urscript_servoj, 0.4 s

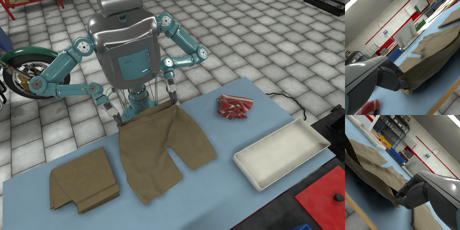R joints 35 69 -51 141 9 -61 68, 450 -231 104, 34 6 -94, 93 16 34, 0, tips 12 36 124, 21 46 124, 8 49 126. L joints 48 39 -68 138 0 -88 67, 450 100 102, 33 -6 -94, -93 16 -34, 0, tips 15 -40 125, 21 -50 125, 4 -48 126. Torso joints 272. Base. Camera 1102 -226 956, -53 26 -81, 47 88 -2
servoj([0.6022, 1.2083, -0.8868, 2.4665, 0.1578, -1.0703, 1.1850]) # right
rq_move(255) # right
set_thumb([0.012, 0.036, 0.124]) # right
set_index([0.021, 0.046, 0.124]) # right
set_middle([0.008, 0.049, 0.126]) # right
servoj([0.8415, 0.6826, -1.1799, 2.4012, 0.0000, -1.5283, 1.1743]) # left
rq_move(255) # left
set_thumb([0.015, -0.040, 0.125]) # left
set_index([0.021, -0.050, 0.125]) # left
set_middle([0.004, -0.048, 0.126]) # left
set_torso([0.272])
set_base([0.000, 0.000, 0.0000])

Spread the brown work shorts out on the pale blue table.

servoj([0.6028, 1.2084, -0.8869, 2.4665, 0.1592, -1.0708, 1.1846]) # right
set_thumb([0.019, 0.066, 0.111]) # right
set_index([0.019, 0.030, 0.115]) # right
set_middle([0.005, 0.038, 0.119]) # right
servoj([0.8419, 0.6827, -1.1796, 2.4013, 0.0011, -1.5288, 1.1740]) # left
set_thumb([0.019, -0.072, 0.110]) # left
set_index([0.019, -0.031, 0.116]) # left
set_middle([0.005, -0.037, 0.119]) # left
